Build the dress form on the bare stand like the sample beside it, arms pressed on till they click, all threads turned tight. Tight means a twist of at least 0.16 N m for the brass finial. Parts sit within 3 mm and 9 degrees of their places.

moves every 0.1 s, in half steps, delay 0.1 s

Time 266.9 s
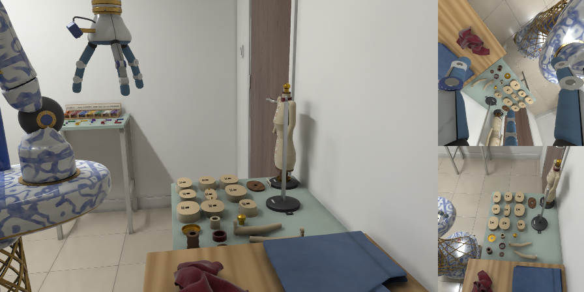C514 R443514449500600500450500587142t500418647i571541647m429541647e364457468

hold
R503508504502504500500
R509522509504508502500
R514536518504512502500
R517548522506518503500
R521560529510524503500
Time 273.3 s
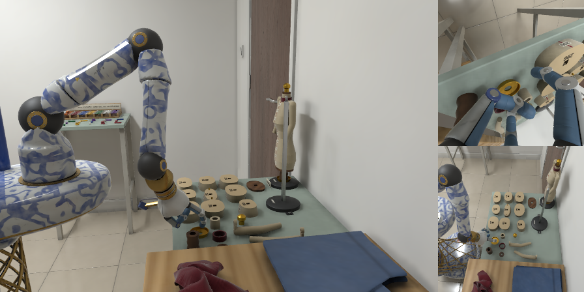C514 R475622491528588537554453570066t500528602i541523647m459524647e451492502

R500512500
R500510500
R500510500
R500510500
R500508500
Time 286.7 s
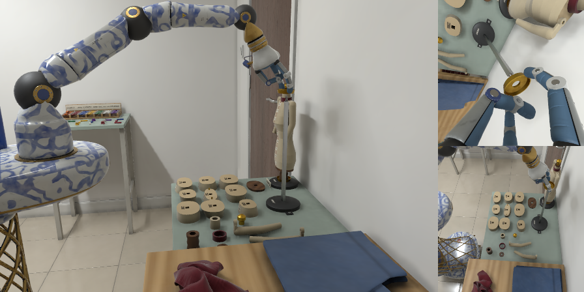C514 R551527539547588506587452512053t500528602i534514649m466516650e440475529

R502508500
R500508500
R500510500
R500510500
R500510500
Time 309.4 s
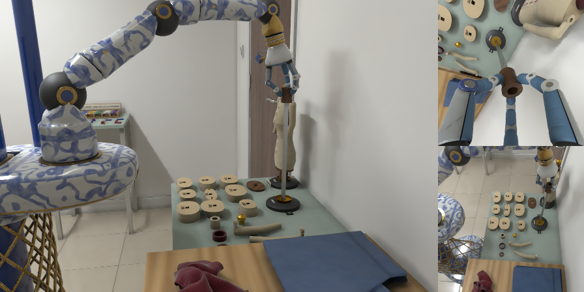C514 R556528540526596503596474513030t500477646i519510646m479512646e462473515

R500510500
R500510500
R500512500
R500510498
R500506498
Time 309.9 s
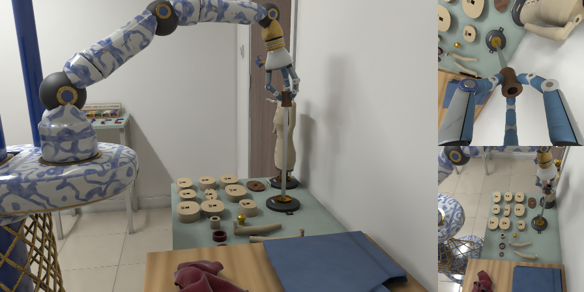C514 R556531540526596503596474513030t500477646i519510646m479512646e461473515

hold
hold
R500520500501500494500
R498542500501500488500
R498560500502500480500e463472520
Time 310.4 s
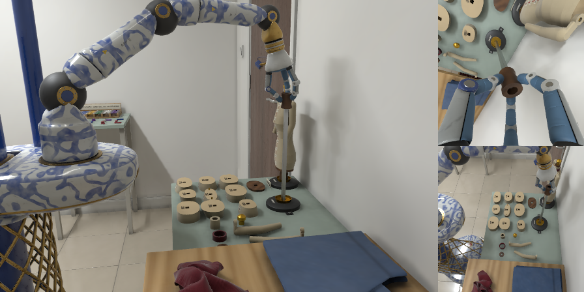C514 R556534540528596504595472513030t500477646i519510646m479512645e460472516

R496572500501500476500e463474522
R496580500502500472500e469482520
R498584500501500474500
R498584500500500482500
R500584500501500490500
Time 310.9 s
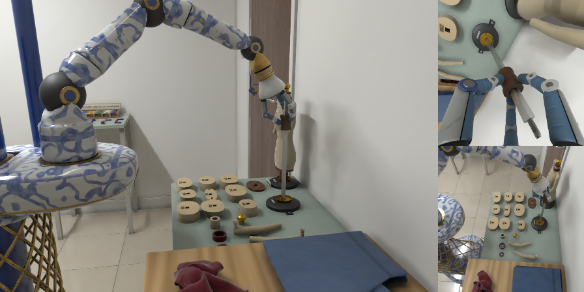C514 R556553540546589505588454512030t500478645i519511647m479513646e453467521

R502586500t500508498i490491495m510492496
R502582500
R502582500
R502584500
R500586500
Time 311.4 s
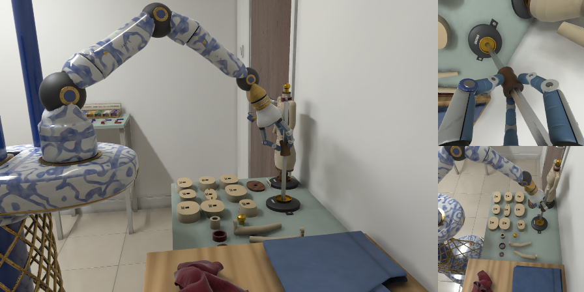C514 R556575540549587505586450512031t500478646i520511647m478512646e458475523

R500584500
R502584500i489491494m510494495
R502584500
R500580500
R500572500
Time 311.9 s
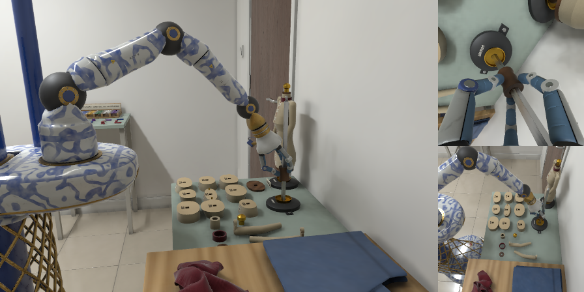C514 R556597540549587505586450512031t500478646i520511647m479512646e465488525

R500558500
R500544500
R500534500
R502526500
R502516500
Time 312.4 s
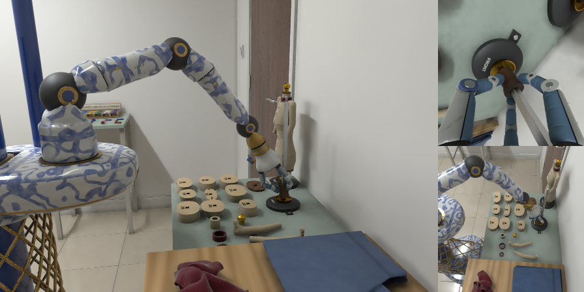C514 R555612540549587505586450512030t500478646i520511647m479513646e469498526

hold
hold
hold
R500500500
hold
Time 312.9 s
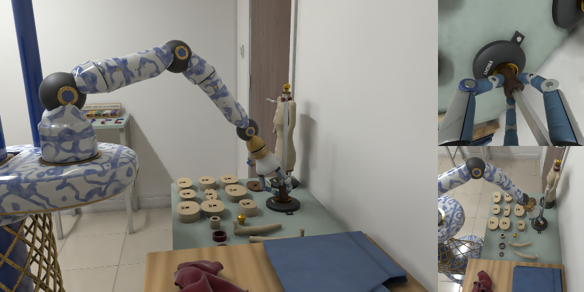C514 R555613539549587505586451512030t500478646i520511647m479512646e470499526

Rt500507498i487493494m510496496
hold
R500500500
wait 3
R502500500500500500500t500504499i491494496m507497497
Rt500501500i497498499m502499499
Rt500499500i501500500m499500500
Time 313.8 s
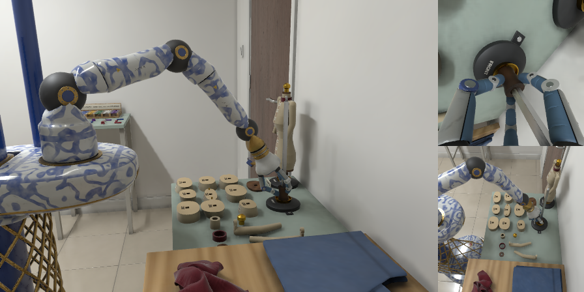C514 R555613539549587505586451512030t500479646i521511647m479512646e470499526

Rt500499500i501501500m499501500
Rt500498500i501501500m498501500
R500500500t500498500i501501500m498502500
Rt500493500i506504499m495503500
Rt500490501i507505499m493504501
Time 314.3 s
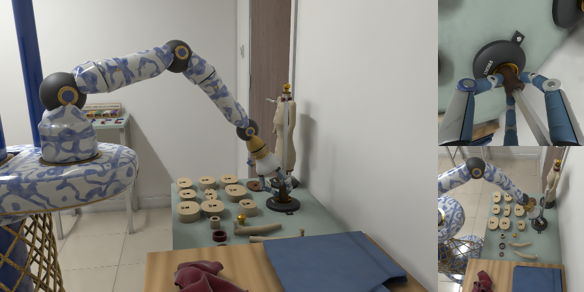C514 R555614539549587505586450512036t500476646i523513648m477513646e470499526

Ri506504499m495503501
Ri503502499
Rm499501500
hold
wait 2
R484486500i499500500
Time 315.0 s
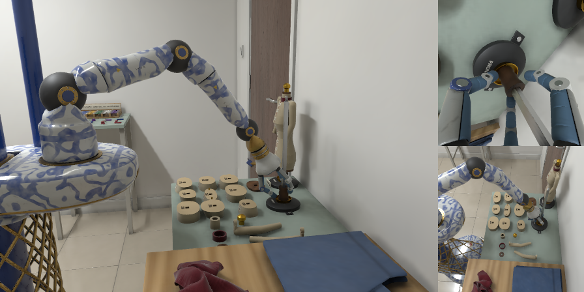C514 R555614539549587505586450512052t500466647i530517646m471517647e470499526

R466472500
R443470501
R427480507500500504500
R427488537499494510500
R438494573496488518500
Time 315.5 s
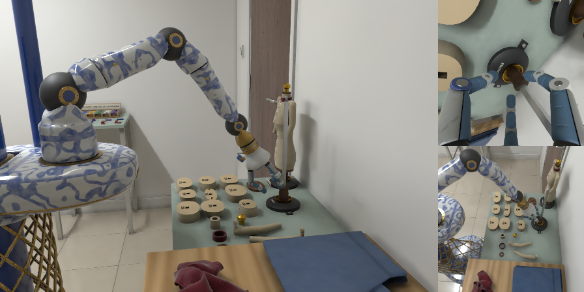C514 R544609540549587506586451512052t500466647i529517646m470517647e465489527

R456498597495484522500
R468502607495482522500
R477504606495482522500
R477508604495484522500
R480514596496486520500
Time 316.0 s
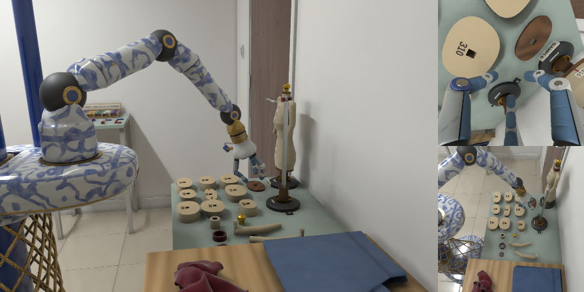C514 R532608564532594508591467526052t500466647i529517646m470517647e457492537

R484522581496486516500
R490532547499492510500
R496540520
R500528504502498502500
hold
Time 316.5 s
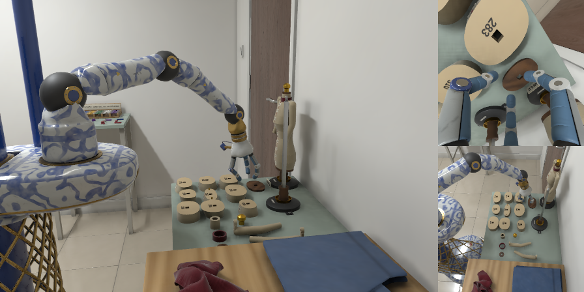C514 R528615581520598507591479535052t500466647i529517646m470517647e458508542

hold
hold
hold
Rt500504501i505503501m495503501
Ri506503501m494503501
Rt500508498i506503501m494503501
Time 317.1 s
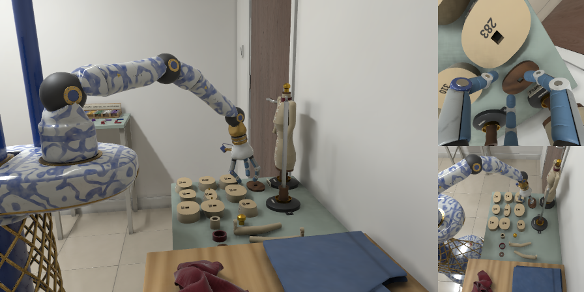C514 R528617581519598508591479536053t500467647i530518647m470518647e459509542

Rt500511497i506503501m494504501
Rt500511496i506503500m494504500
Rt500510496i506503501m494504501
Rt500510495i506503500m494503500
Rt500510495i506504500m494503500
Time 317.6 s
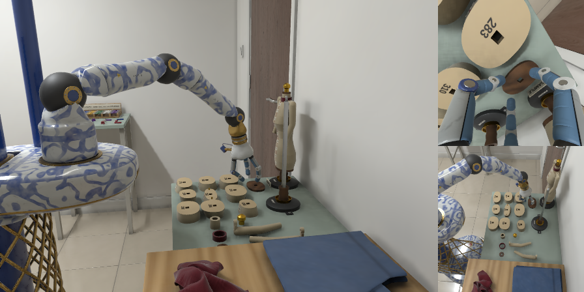C514 R528617581519598508591479536057t500482643i539523648m460523648e459509542

Rt500509494i506504500m494503500
Rt500509494i506504500m494504500
Rt500508495i506503500m494504500
Rt500507496i506503500m494504500
Rt500503501i506503499m494503499
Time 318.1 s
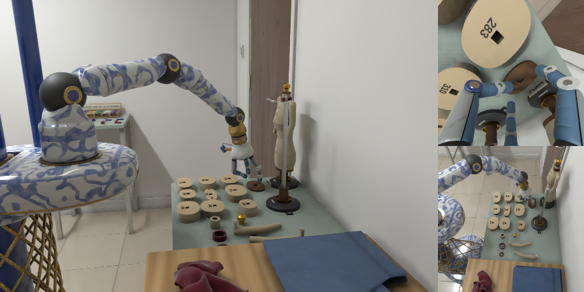C514 R528617581519598508591479536061t500496635i548528648m451528648e459509542

Rt500504499i506504499m494503499
Rt500504499i506504499m494503499
Rt500507494i506503499m494504499
Rt500507494i505502499m495503499
Rt500506494i504502499m496503499
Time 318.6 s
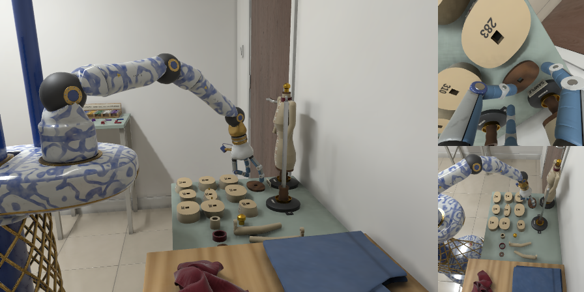C514 R528617581519598508591479536075t500504632i557533647m443533647e459509542

Rt500505496m496502500
Rt500505497i502501500
Rt500505497m498501500
Rt500505497
Rt500505496i501501500
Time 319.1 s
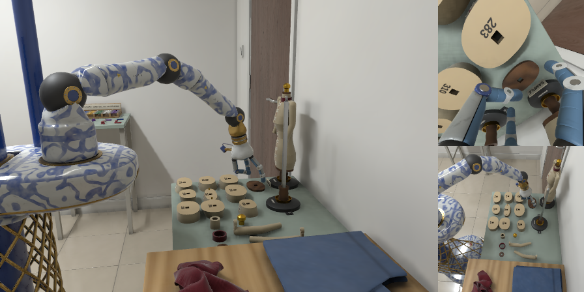C514 R528617581519598508591479536088t500513625i561535646m437536647e459509542

Rt500505496
Rt500505495
Rt500510481i501501500
R500504500t500508487
R502508500t500505490
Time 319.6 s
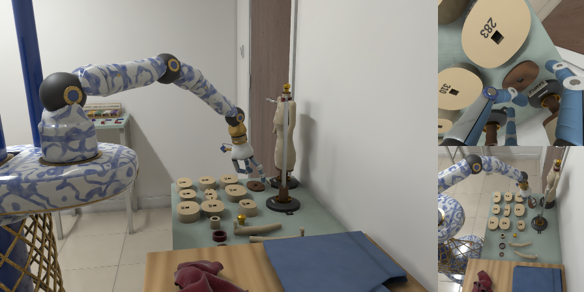C514 R528617581519598508591479536096t500523614i562536646m437536647e459509542

R502510498t500501494
R502510498
R502512498t500500495
R502512498500502498500
R502510498t500500499
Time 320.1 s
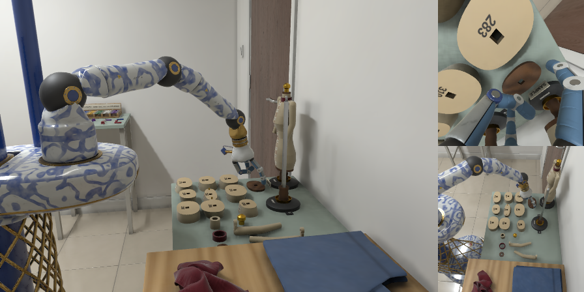C514 R529620581519598507591479536100t500528601i563537646m437536647e460511542

R500510500500500500500
R502510498t500500501
R502510498t500500501
R500510500t500500502
R500510500
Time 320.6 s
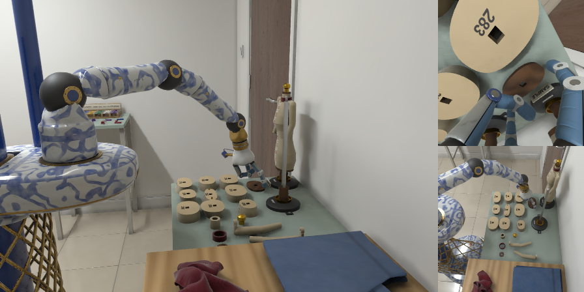C514 R529622581520598507591479535100t500528600i563537646m437536647e460514541

R500510500
R500510500t500500497
R500508500
R500506500t500499497
R500504500
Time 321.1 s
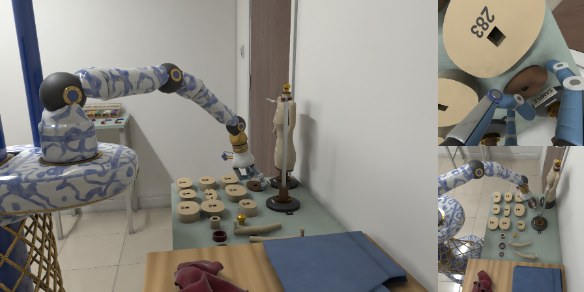C514 R529625581520598507591479535100t500528599i563537646m437536647e460516541

R500504500
R500504500
R500504500t500500501
R500504500t500501501
Rt500501501
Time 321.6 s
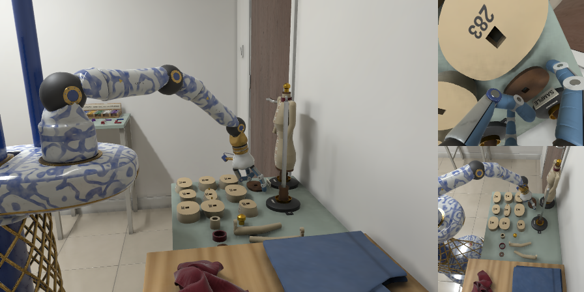C514 R529626581520598507591479535099t500527598i563537646m437536647e460518541

R500502500t500501501
R500504500t500500502
Rt500500502
R500502500t500500501
R500504500t500500497
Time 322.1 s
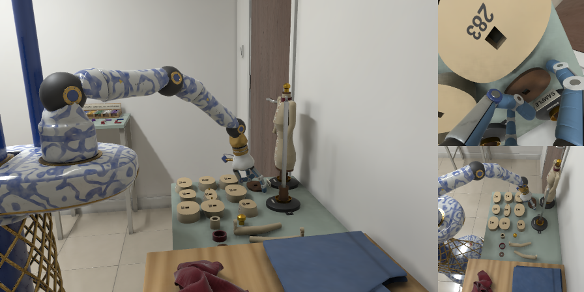C514 R529627581520598507591479535100t500528601i563537646m437537647e460519541

Rm501499500
R500500500t500499498
Ri500499501m502498500
hold
hold
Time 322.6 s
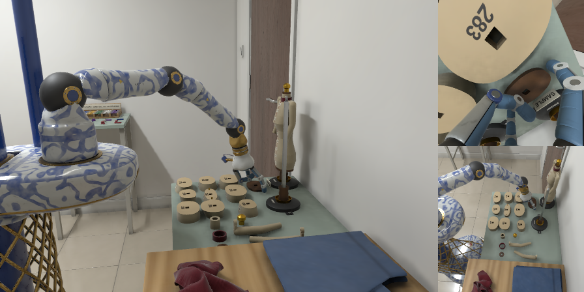C514 R529627581520598507591479535099t500527598i563537647m437536646e460519541

Ri499499500
Rt500501501
R500500498i492496500m511494501
Rt500501501i487492502m516491502
Rt500501502i489494502m513492502
Ri494496502m507495502
Ri494498501
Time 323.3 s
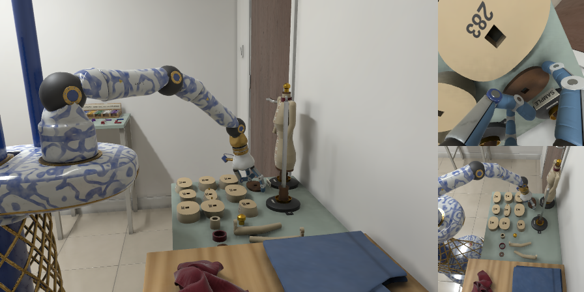C514 R530627581520598507591478535091t500528601i558533647m443532647e460518541

Rt500499498m506497501
Rt500499497
Rm506497501
hold
Ri495497501m505497501
hold
Rm504497501
Rt500500501i496498501
R498500500
R498480498t500500502i497498501m503497501
R498456498i496498501m504497501
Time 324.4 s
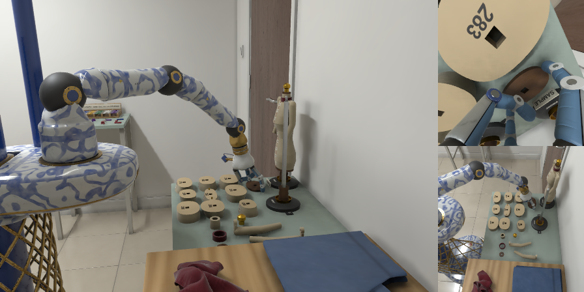C514 R529627581520598507591479535090t500528599i558532648m442531647e460518541

R500434498t500501502i495498501m505499501
R502422496
R505408489t500500498
R508398481500502500500t500499497
R511392477
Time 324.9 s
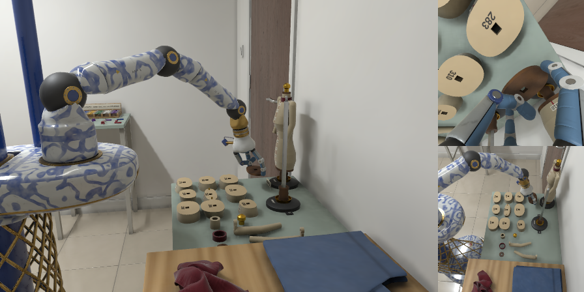C514 R530609580520598508591479535090t500528601i558530648m442530648e459503540

R511392475498502502500
R511390475498502502500
R511390473
R513390475500504500500
R513392475
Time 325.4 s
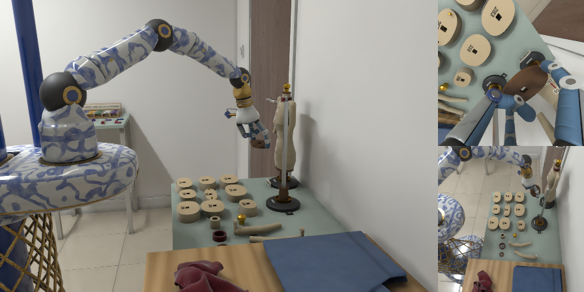C514 R533578573520598507592479533089t500527598i558530648m442530648e455484534

R511392475
R511390475498502500500
R513390475
R513392475500502502500
R511392473500502502500
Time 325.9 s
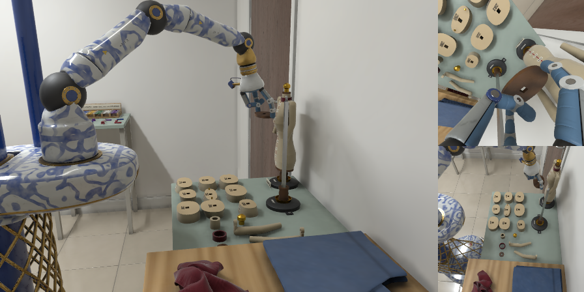C514 R536549566521598507592478531089t500527599i558530648m442530648e452471527

R514396471e498486484
R517410462500502500500
R524432451
R530462437500502500500
R531488431
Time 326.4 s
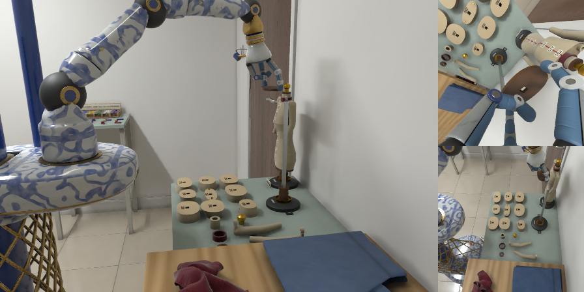C514 R541526556520598507593479530089t500527598i558530648m442530648e453467521

R531506431
R531514433
R525516443
R519512458
R509506477
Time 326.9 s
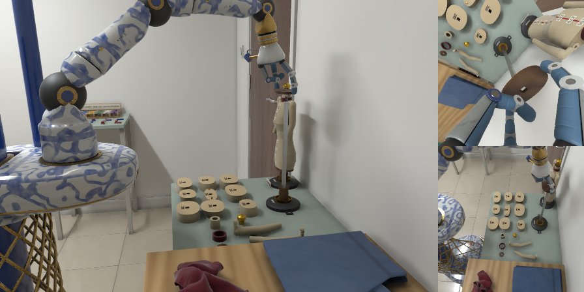C514 R549528539520598507593479529089t500527598i558530648m442530648e457466513

hold
hold
hold
hold
R500504502500500496500
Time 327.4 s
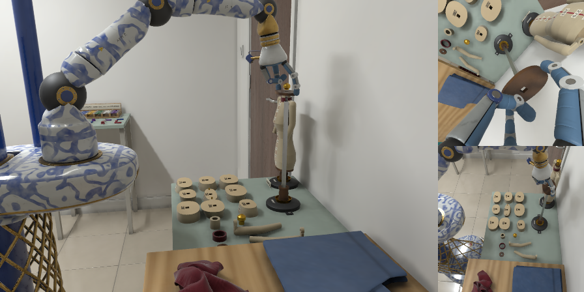C514 R549528537520598506593479529089t500527599i558530648m442530648e458467512

R500508502501500494500
R500508500
R502508500
R502510500
R500510500
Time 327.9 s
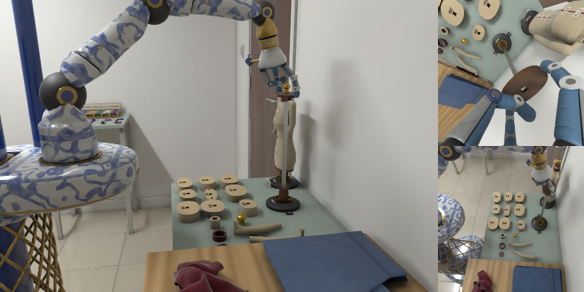C514 R550530537523597507593476529089t500527598i558530648m442530648e456465513

R498510500
R500510500
R500510500
R500510500
R500510500
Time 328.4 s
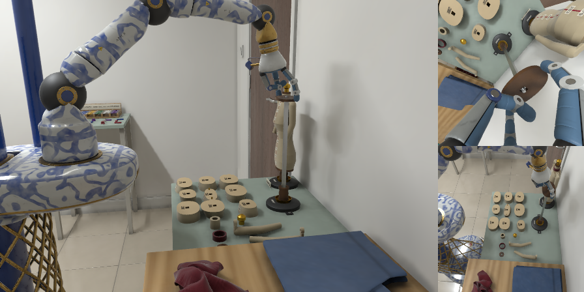C514 R550534537523597507593476529089t500527598i558530648m442530648e457466513

R500512500
R500512500
R500508500
R500504500
hold
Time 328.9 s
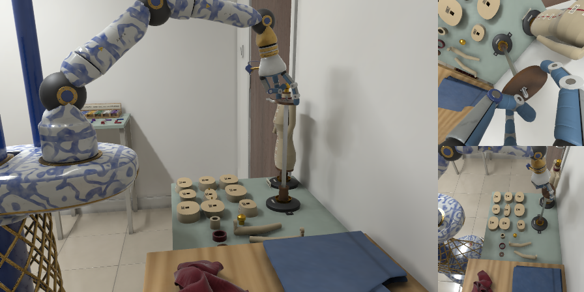C514 R550536538523597507593476529089t500527598i558530648m442530648e457466513

hold
R500502498
R498518498500500496500
R498536500503500490500
R498552500504500486500
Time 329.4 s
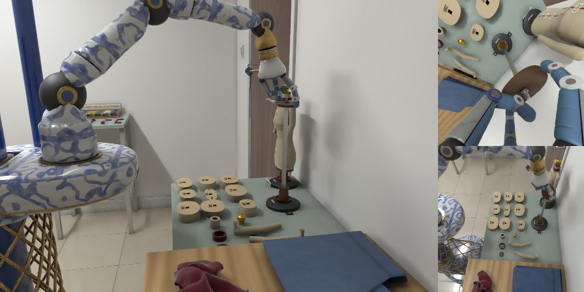C514 R550539537525597507592474529089t500527598i558530648m442530648e456466513

R498564500506500487500
R498572500505500489500
R500574498503500490500
R500576500501500494500
R500576500
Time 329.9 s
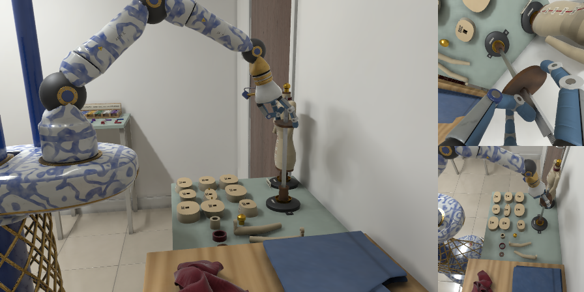C514 R550557537534593511589464528089t500527599i558530648m442530648e455465514

R500576500
R498576500
R498576500
R500576498
R500576498
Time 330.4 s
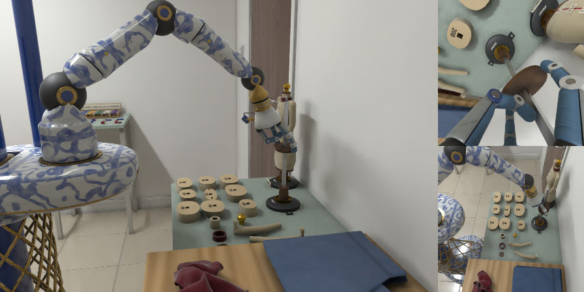C514 R550578537534593510589464528089t500527598i558530648m442530648e461473516

R500576500
R500574502
R500574500
R500570498
R500560500
